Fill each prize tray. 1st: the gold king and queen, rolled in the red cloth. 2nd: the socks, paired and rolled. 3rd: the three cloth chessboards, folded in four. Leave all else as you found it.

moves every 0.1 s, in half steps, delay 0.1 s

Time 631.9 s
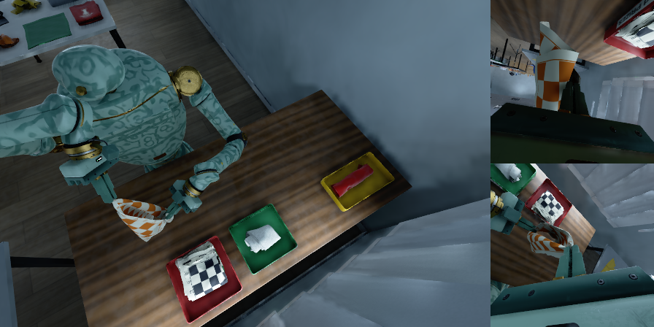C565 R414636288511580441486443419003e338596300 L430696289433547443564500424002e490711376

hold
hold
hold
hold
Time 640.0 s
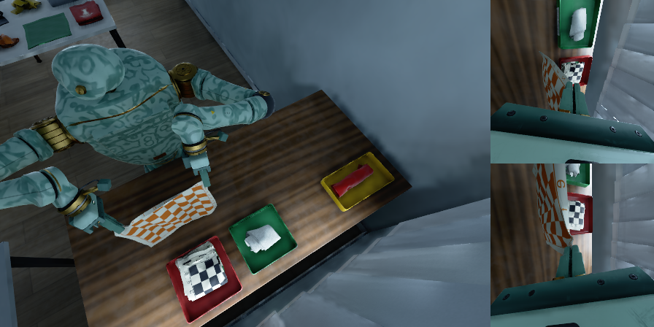C565 R409666271542585468556448436003e314626282 L470667306513586451528449419002e513652374

R502510454502504498500 L513510460498498500500
R501510456 L513508462498496500500
R501510460500502500500 L510508465498496502500e488524478
R491514480504504503500 L501512484501498504500
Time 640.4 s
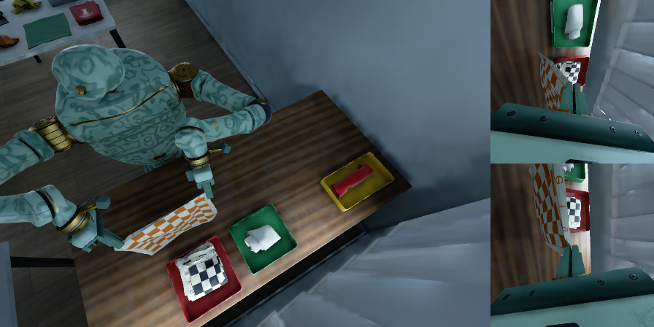C565 R410668263543585469555448434003e314629281 L472669299513586451530449419002e511655371

R481518505510504504500 L491518507507498505500
R476518520511504506500 L484518524509496506500
R473518526511504508500 L479520529511496508500
R473520528513504508500 L479520531513496508500
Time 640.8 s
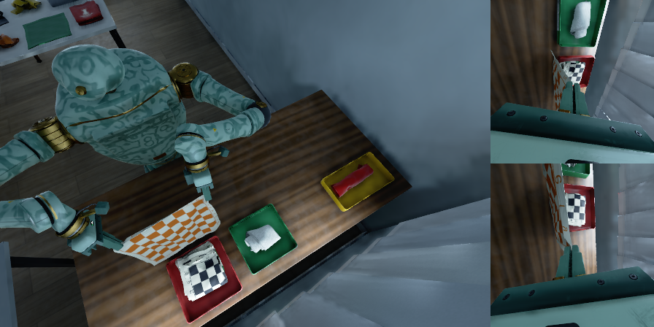C565 R407672264540588474554454430003e313631280 L469673300510589455534454418002e510657369

R473522528513502506500 L481522531513496508500
R473522530513502508500 L481522531513498508500
R475522530513502508500e491498505 L483522532513498508500
R479522531513502508500 L484522532513498508500
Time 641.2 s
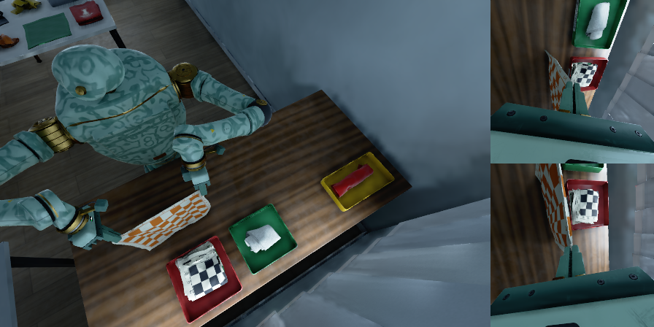C565 R402677271535592483555465424003e310632281 L464679307505593464538465414002e511656370

R479522531513502508500 L482524534513498508500
R477526531513502508500 L483524532513498508500
R479526529513502508500 L485524530513498506500
R481528527513502508500 L487528530513498506500
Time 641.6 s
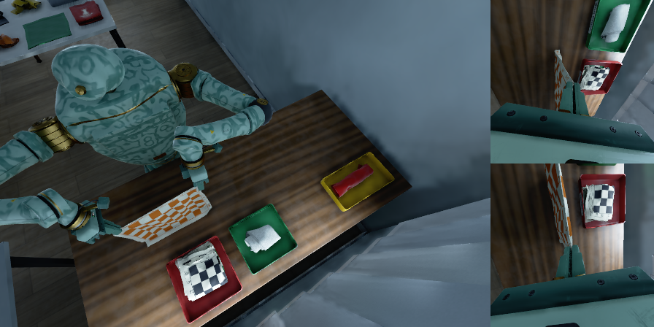C565 R398683277530595491556475421003e309634281 L460684313500596473541475412002e511656372

R481530527513502508500 L487530530513498508500e503518505
R481530527513502508500 L487530528513498508500
R482530525512502510500 L487530528513500506500
R481530527512502510500 L487530528513500506500
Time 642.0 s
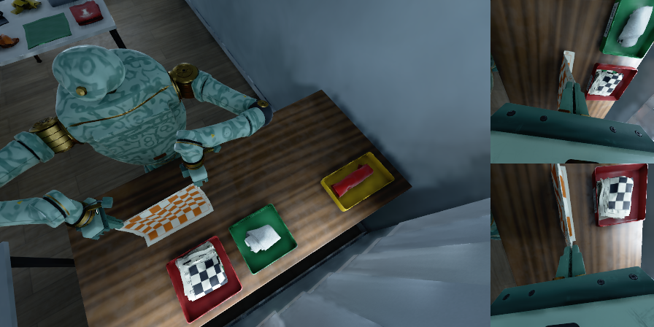C565 R395688281526597499556484419003e308636281 L457690318495598480543484411002e512659372

R481530527511502508500 L487532528513498506500
R482532525511502508500 L487532528513498508500
R482532525513502508500 L487532526513498508500
R484532526513502508500 L489532527511498506500
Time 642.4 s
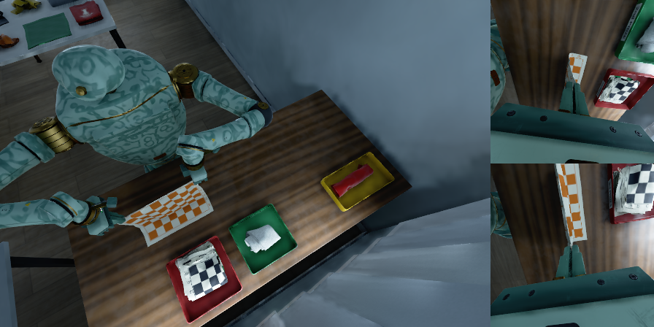C565 R392695287520598507556494417003e308638280 L454697323490599489544495410002e512662373

R484532524513502508500 L489532527511498506500
R484532524511502508500 L490534525513498506500
R482534523511502508500 L488534524513498506500
R482534523511502508500 L488534524511498506500e499530508
